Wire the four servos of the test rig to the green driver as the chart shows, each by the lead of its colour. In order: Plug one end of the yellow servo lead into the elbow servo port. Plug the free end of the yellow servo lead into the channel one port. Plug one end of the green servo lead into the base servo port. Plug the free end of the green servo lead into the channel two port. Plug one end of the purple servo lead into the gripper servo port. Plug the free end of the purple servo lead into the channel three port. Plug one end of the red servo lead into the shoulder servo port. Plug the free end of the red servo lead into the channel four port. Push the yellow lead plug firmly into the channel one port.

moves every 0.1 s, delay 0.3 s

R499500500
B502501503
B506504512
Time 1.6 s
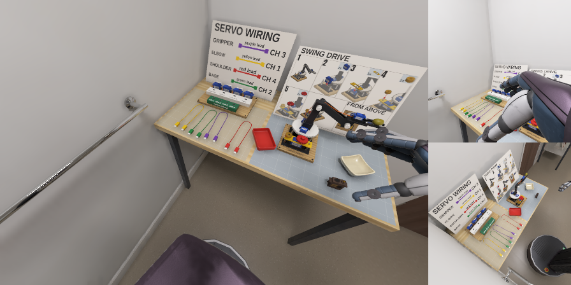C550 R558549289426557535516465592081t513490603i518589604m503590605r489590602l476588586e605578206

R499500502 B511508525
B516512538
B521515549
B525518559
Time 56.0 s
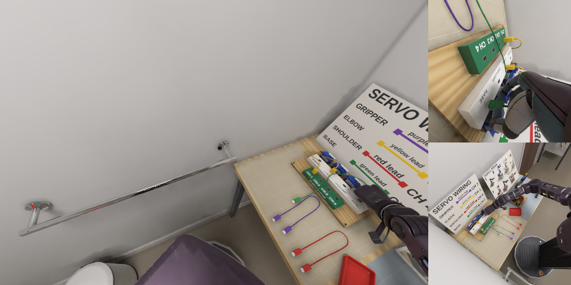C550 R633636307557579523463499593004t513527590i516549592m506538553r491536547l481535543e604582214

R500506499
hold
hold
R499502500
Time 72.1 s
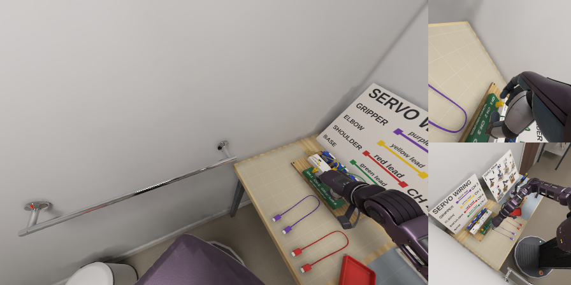C550 R590620309525595516461495592016t514520591i514559592m505537563r492534555l482532550e605578218

R489503482491497516500
R488507482491496516500
R488513481491496516500
R487518481491496516500
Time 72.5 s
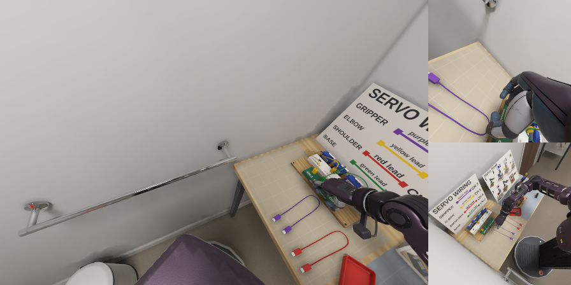C550 R585620301503600504458497591016t514520591i514559592m505537563r492534555l482532550e607575214

R486522482491497515500
R486525482492497514500
R488523484493497512500
R490518488494498509500
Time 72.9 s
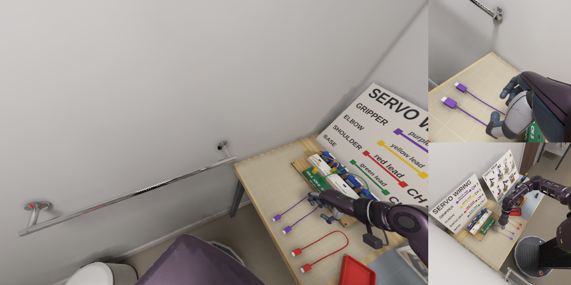C550 R580626292480598491453499589016t514520591i514559592m505537563r492534555l482532550e606577211

R493512492496499506500
hold
hold
hold
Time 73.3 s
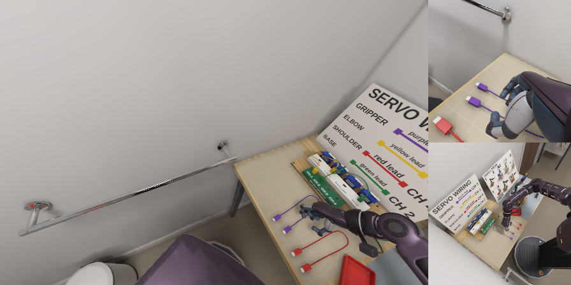C550 R575635286466592481451500587016t514520591i514559592m505537563r492534555l482532550e604582211

R492505500t500502499i500498499m500500499
R484511499501500500500t500505499i500495499m500500498r500500498l500501499
R478517499502500501500t500502500i500499500m500500499r500500499l500501500
R476520498t500504499i500497499m500499498r500500499l500500499
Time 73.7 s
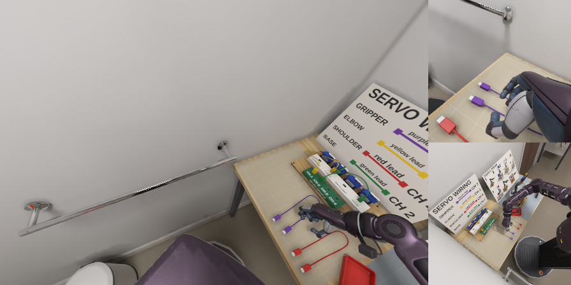C550 R575635285465591480450500587016t514520591i514559592m505537563r492534555l482532550e603582210

R481520498501501501500t500499500i500499500m500500501r500500501l500500501e495508500
R489517499501501500500t500501499i501496499m500499500r501500500l501500500
R496514500t500499501i500500501m500500501r500500501
R498511500t500503500i500497500m500500499r500500499
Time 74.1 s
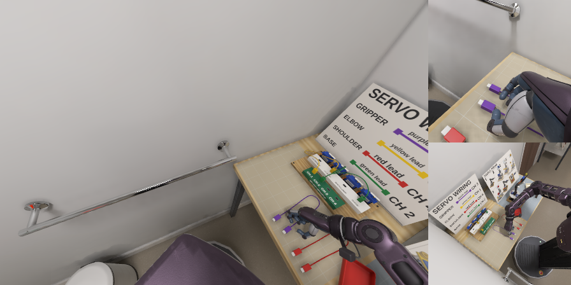C550 R566643285464591482450498587010t514524590i515556591m505537561r492534554l482533549e601586210

R499506501t500500501i499502501m500500501r500500501
Rr500500501
Rt500498501
Rt500504501i501495500
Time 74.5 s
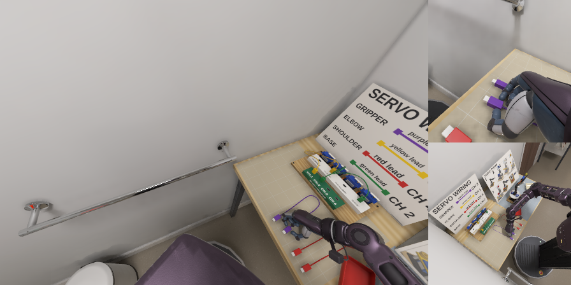C550 R565648284463591483451497587008t515525590i515553591m505536561r492534555l483533550e600589210

Ri501495500
Ri501495500
Ri500495500
Rt499499499i500498499
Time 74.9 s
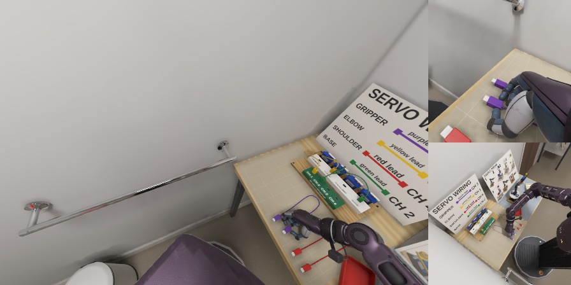C550 R565648285463591483451497587007t515525590i515553592m505536562r492534556l483533550e600589211

Rt500503498i501496497m500500498r500500498l500500499
Rt500506497i501494496m500500497l500500498
Rr500500497
Rt500507497i501493497m500500497l500500498
Rt500506498i501494498m500500497r500500498l500500498
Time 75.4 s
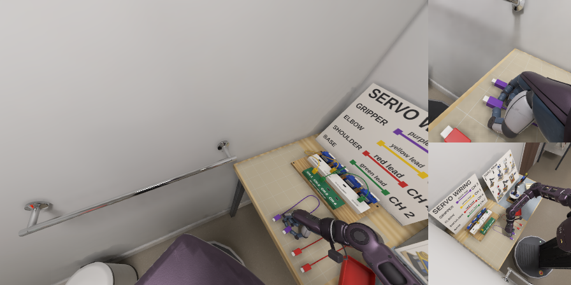C550 R565648285463591483451497587004t515526590i515550591m505536562r492534555l483533549e600589211

R499500500t500503499i501496499r500500498
R499496500i501497499m500500497r500500498l500500498
R499491500r500500498
R499478500m500501498r500501498l500501499
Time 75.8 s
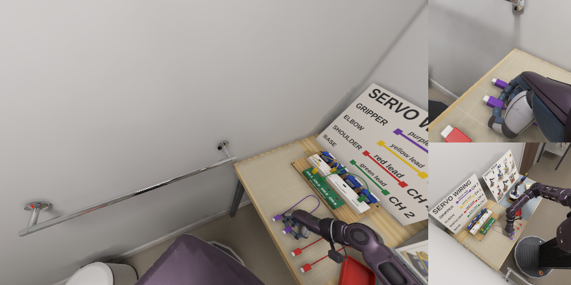C550 R565648285463591483451497587003t515527590i515550591m505536558r492534552l482533547e599589211

R499470500
R499478501
R499491501t500504499i500496498r499501499l500500499
Rt500503499i500497498
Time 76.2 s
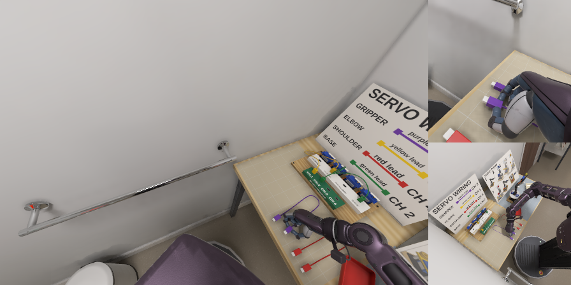C550 R564644284463591483451497587004t515527590i516550592m505537555r492534550l482534545e601587210

hold
R499500500
Rr500500501l500500501
R500498501m500500501
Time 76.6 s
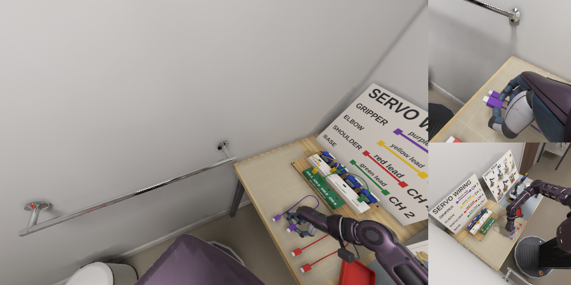C550 R565638284463591483451497587004t515527590i515550592m505537555r491535549l482534544e602585209

R503492505502500497500
R508484511504499494500
R512475517506499491500
R516468523508499488500
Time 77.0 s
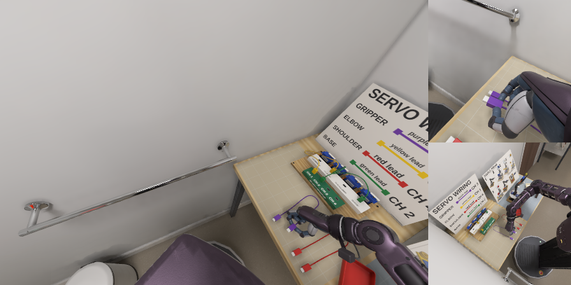C550 R565638285464592483451497587004t515527590i515550591m505537555r491535549l482534545e602585209

R519463526510499486500
R520461528511499485500
R522463529511500485500
R524466531511500485500
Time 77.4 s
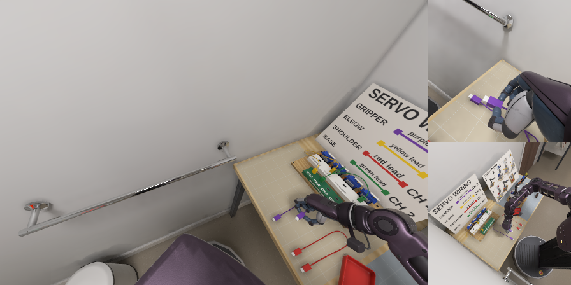C550 R571627293477597492449495586004t515527590i515550591m505537555r491535549l482534545e604581212

R526471534511500485500
R527475537512500484500e503488520
R528478538512500484500e502489520
R529481538512500485500t501504498i501496498m500500499r500500499l501500499
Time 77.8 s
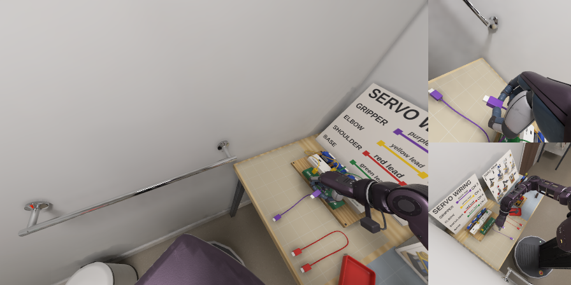C550 R582613306498600507447493585004t515527590i515550591m505537555r491535549l482534545e607574218

R528483538512501486500t501505498i501495498m500500498r500501498l501501499
R528486537512502486500t501506498i501494498
R525494534509502487500i501493497l500501499
R523504530507503489500t500507497m500501499
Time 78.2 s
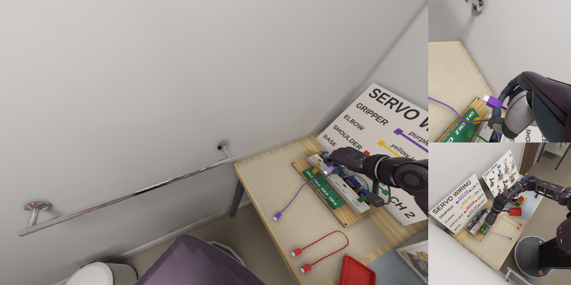C550 R594604322519595524446490583004t515527590i515550591m505537555r491535549l482534544e607570227

R518515524504504491500t500508497i501492496r500500499
R515523520501505492500
R513528518499505494500
R513531516498505494500
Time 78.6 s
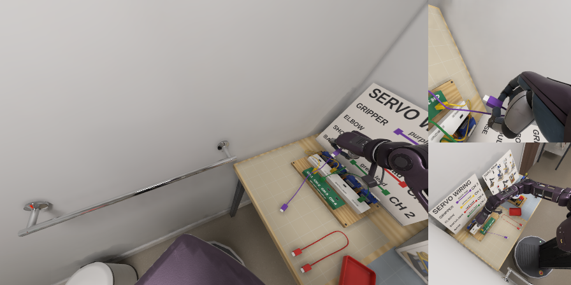C550 R605602336535587534447489584004t515527590i515549592m505538553r491536548l482535543e605570236

R513533516498506494500
R512533516498506494500
R511531515498505495500
R510529514498505496500
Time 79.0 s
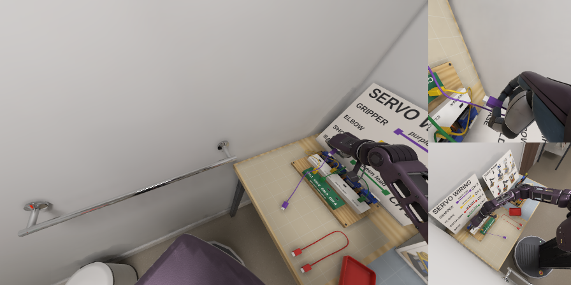C550 R612613343545584530452495588004t515527590i515549592m505538553r491536547l482535543e601574244

R508523511498504496500
R505518508498503497500
R502516504
R500516501t501506498i501494497
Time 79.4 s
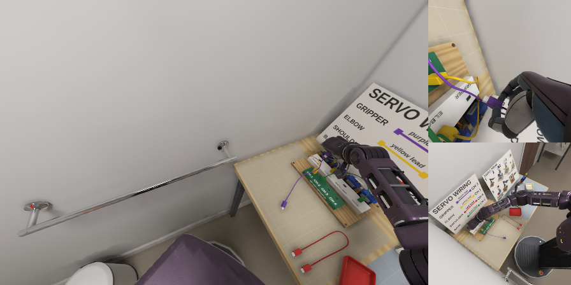C550 R617625350552582524458500591004t515527590i515549592m505538553r491536547l482535543e594577254

R499510499500500499500t501504498i501496498
Rm500499501r500500501l500499501
Rm500499502
R499500500t500504499r500499501
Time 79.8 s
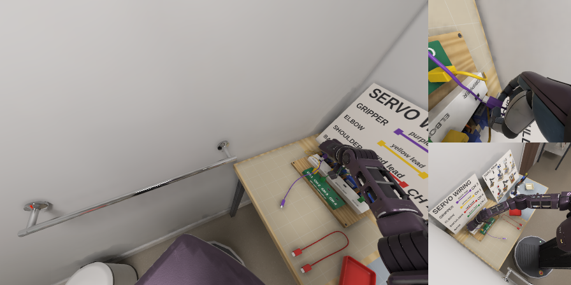C550 R619632351554581522460502592004t515527590i515549592m505538553r491536547l482535543e589579259

hold
hold
hold
hold
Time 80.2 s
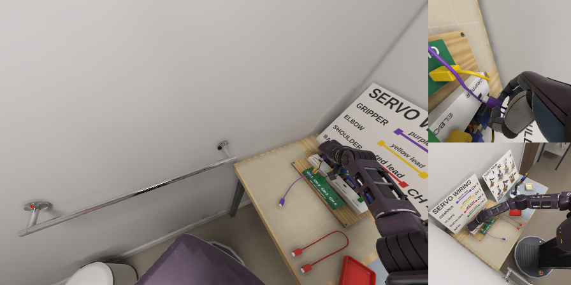C550 R619632351554581522460502592004t516527590i515549592m505537555r492535548l482534544e589579259

hold
hold
hold
hold
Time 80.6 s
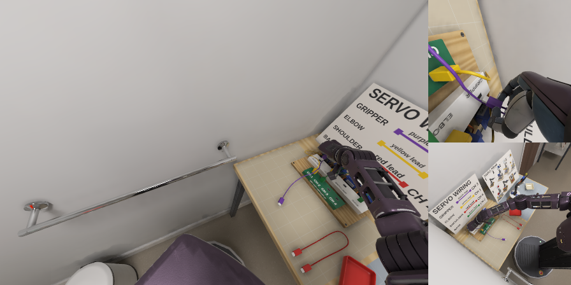C550 R619632351554581522460502592004t515527591i515549592m505537555r492535548l482534544e589579259

hold
R498499495502501501500
R497500491504501502500
R497502490505501502500
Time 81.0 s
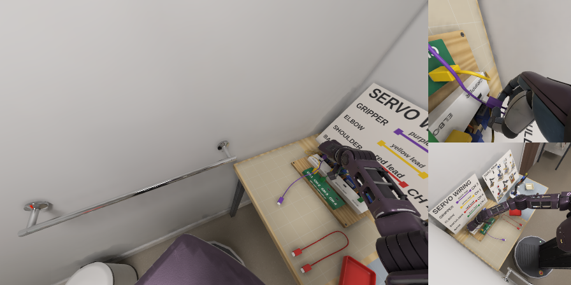C550 R619632351554581522460502592004t515527591i515549592m505537555r492535548l482534544e589579259

R497502493505501502500
R496502498
R497501503502500500500
R497500507
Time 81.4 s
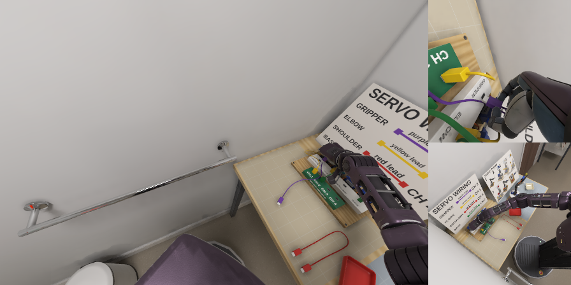C550 R618633348552581525461496592004t515527591i515549592m505537555r492535548l482534544e591581254

R499500508
R502499508
R504499506
hold
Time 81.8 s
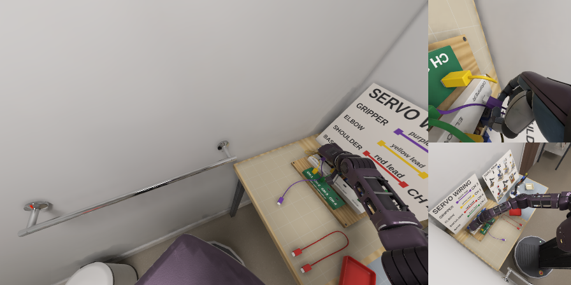C550 R617634350552581527461494592004t515527591i515549592m505537555r492535548l482534544e590583254

hold
hold
hold
R500500499500501500500
